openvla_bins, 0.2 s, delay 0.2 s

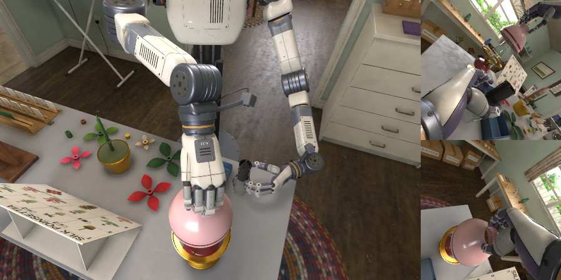R -10 109 507, -14 68 71, 27 72 -64, 48, tips 15 16 124, 21 77 125, 4 82 125, -12 75 122, -28 77 109. L 133 115 822, -96 -17 20, 27 -73 63, 60, tips 15 -9 124, 21 -84 126, 4 -84 126, -12 -85 122, -27 -85 109. Base. Camera 829, 1 -64 -77

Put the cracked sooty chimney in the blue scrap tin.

127 142 145 128 128 128 87 128 128 128 128 128 128 128 128 128 128 128 128 128 128 128 127 127 128 128 128 128 124 128 124 128 128 131 128 128 132 128 128 132 128 128 132 128 128 128 128
